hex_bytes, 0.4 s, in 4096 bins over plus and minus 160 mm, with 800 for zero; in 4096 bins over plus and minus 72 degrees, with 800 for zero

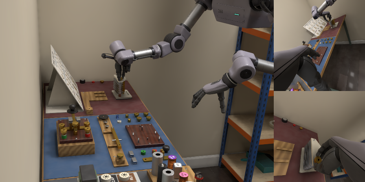R -66 589 1830, 2 100 5, 23 -5 97, 21, tips 15 28 124, 22 65 125, 5 64 125, -12 43 55, -28 40 50. L 328 532 1304, -5 100 2, 91 5 -42, 96, tips 15 12 123, 26 -105 124, 5 -106 125, -16 -106 122, -40 -102 103. Base. Camera 721, 2 34 94, 100 -5 0

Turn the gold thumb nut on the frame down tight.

7FB7F780780183B394AB18027C080180284A8008008578017FE7F28417FB7FC82D800800800800800800000800800800800800800800800800800800800800800800800800800
